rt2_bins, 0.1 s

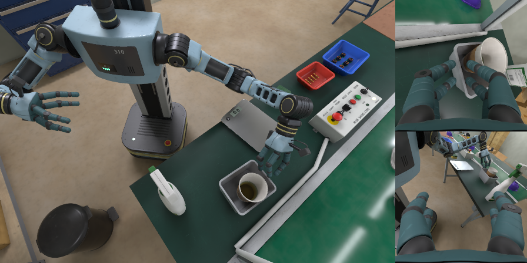R 370 -53 219, -20 90 -39, 89 33 30, 112, tips 19 -66 131, 19 66 131, -19 66 131, -19 -66 131. L 444 595 100, 66 -13 -74, 34 -82 45, 18, tips 19 17 131, 19 -17 131, -19 -17 131, -19 17 131. Camera 650 366 723, -46 -4 -89, -11 99 2

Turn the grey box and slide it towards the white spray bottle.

0 128 128 128 128 128 128 0 128 128 128 128 128 128 128 128 128 128 128 128 129 128 123 128 128 128 214 128 128 128 128 128 128 128 128 128 128 128 128
